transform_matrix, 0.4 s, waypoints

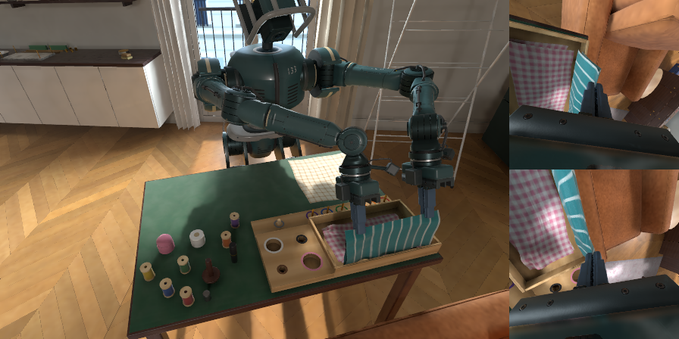R 653 56 144, 48 0 -88, 88 1 48, 2. L 653 239 149, 48 0 -88, 88 1 48, 2. Base. Camera 1037 -274 666, -78 16 -61, 23 97 -3
right matrix: -0.005 0.879 0.477 0.653 1.000 0.006 -0.002 0.056 -0.004 0.477 -0.879 0.144; gripper: 0.002
left matrix: -0.004 0.876 0.483 0.653 1.000 0.007 -0.005 0.239 -0.008 0.483 -0.875 0.149; gripper: 0.002
base: 0.000 0.000 0.000

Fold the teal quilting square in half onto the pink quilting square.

right matrix: -0.003 0.883 0.470 0.647 1.000 0.006 -0.006 0.056 -0.009 0.470 -0.883 0.124; gripper: 0.003
left matrix: -0.005 0.878 0.478 0.647 1.000 0.005 0.001 0.239 -0.002 0.478 -0.878 0.129; gripper: 0.003
